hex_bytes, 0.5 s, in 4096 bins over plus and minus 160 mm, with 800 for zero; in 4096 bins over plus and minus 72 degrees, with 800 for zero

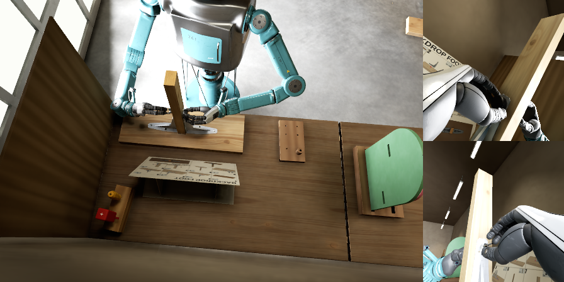R -197 1069 518, 99 15 0, 13 -84 -52, 17, tips 15 31 124, 21 63 125, 5 63 125. L -96 1074 504, -99 -3 11, 8 43 90, 22, tips 15 -27 124, 21 -65 125, 4 -62 126. Base. Camera 1294, 1 94 33, 100 -1 0

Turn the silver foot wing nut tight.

7FA7E98637F47413D1D32800800800800800800800800800800800800800800800ED7800800800800800800800800800800800800
